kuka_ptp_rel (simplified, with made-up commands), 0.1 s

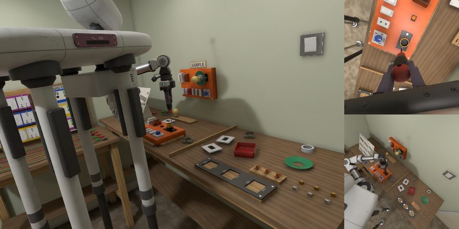R joints -68 104 66 129 64 99 11, 571 -4 226, 0 -1 -100, 97 22 0, 31. Torso joints 644. Base. Camera -395 -673 465, 80 54 -26, 53 -84 -13

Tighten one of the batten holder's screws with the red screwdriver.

PTP_REL {A1 0.04, A2 -0.34, A3 -0.04, A4 0.03, A5 0.19, A6 0.23, A7 12.25}
GRIP(21.2)
